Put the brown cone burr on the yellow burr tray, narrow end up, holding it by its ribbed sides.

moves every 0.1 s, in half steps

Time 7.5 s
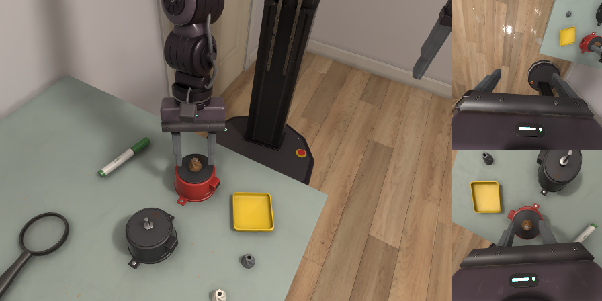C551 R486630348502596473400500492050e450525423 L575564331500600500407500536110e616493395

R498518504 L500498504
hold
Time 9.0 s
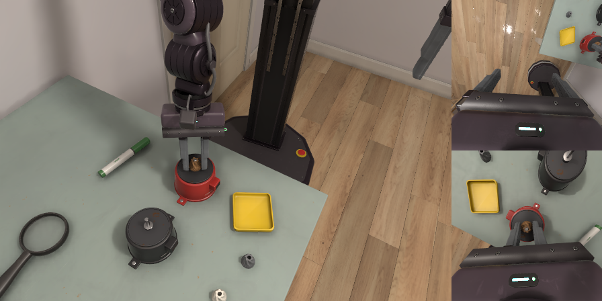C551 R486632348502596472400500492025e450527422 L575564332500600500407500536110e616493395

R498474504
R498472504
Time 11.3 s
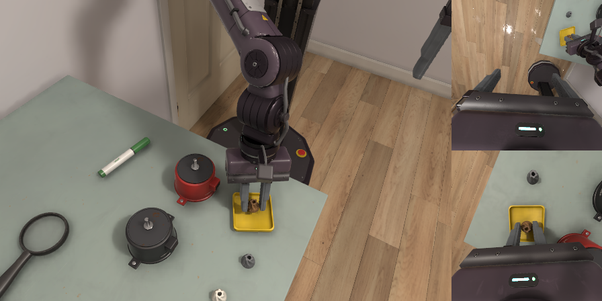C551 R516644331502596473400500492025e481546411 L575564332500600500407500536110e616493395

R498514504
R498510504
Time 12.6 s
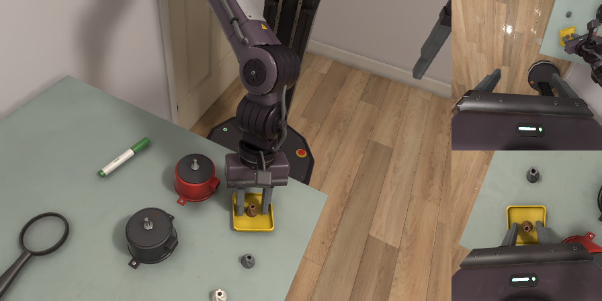C551 R515647331502596473400500492038e482548411 L575564332500600500407500536110e616493395

R498466504
R498440508
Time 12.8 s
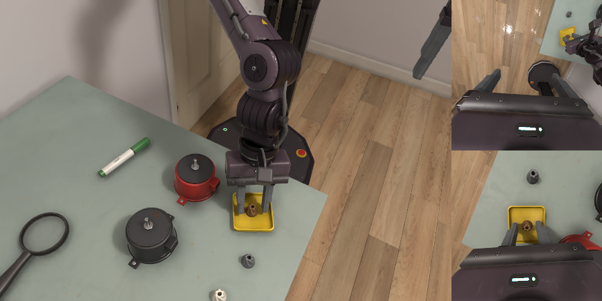C551 R515643331502596472400500492038e481546411 L575564332500600500407500536110e616493395

R497418514
R496414516e478446504
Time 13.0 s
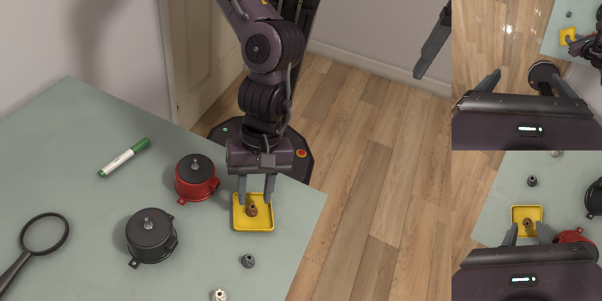C551 R515635332502596472400500491038e477540411 L575564332500600500407500536110e616493395

R498430517e486450506
R499456515e494474503
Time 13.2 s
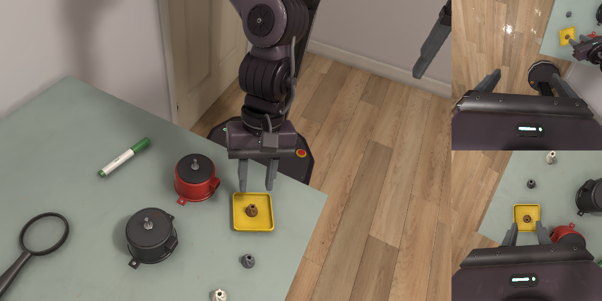C551 R515627334502596472400500492038e475534412 L575564332500600500407500536110e616493395

R498482508e499492502
R498496504e505504498
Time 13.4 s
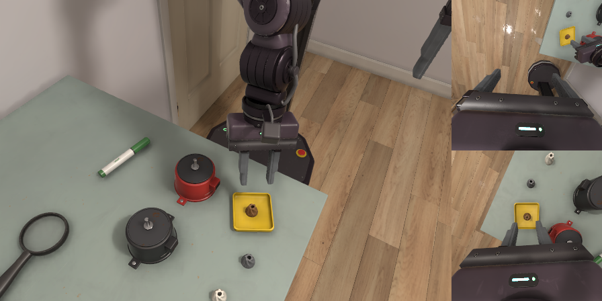C551 R515624334502596472400500492038e474532413 L575564332500600500407500536110e616493395

Re505506498
hold
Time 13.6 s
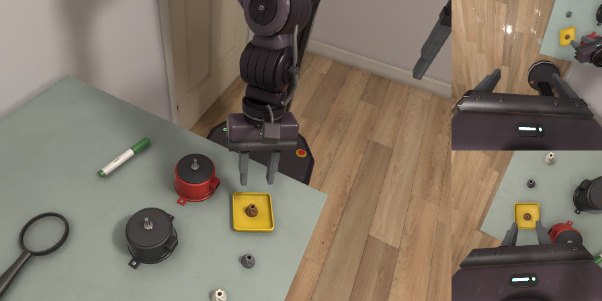C551 R515625334502596473400500492038e474533413 L575564331500600500407500536110e616493395

hold
hold
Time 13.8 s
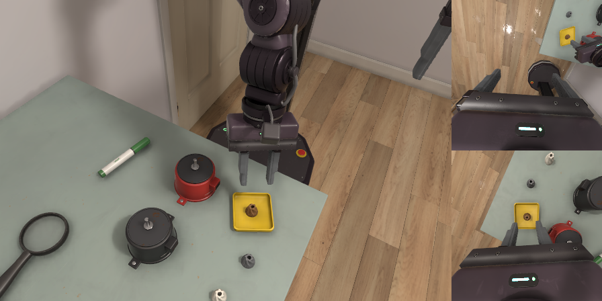C551 R515625334502596473400500492038e474533413 L575564332500600500407500536110e616493395

hold
hold
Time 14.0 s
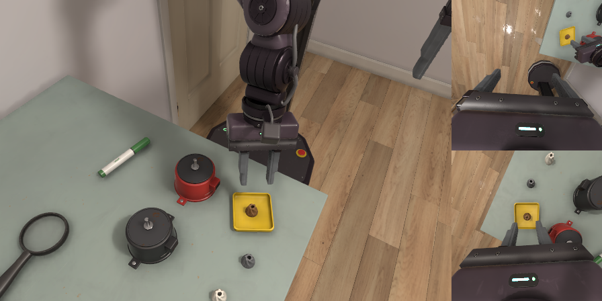C551 R515624334502596473400500492038e474533413 L575564332500600500407500536110e616493395

hold
hold
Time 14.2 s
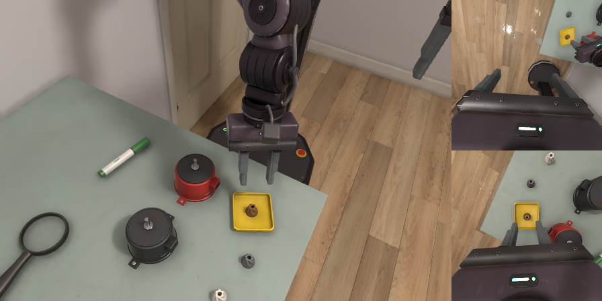C551 R515625334502596473400500492038e474533413 L575564332500600500407500536110e616493395

done
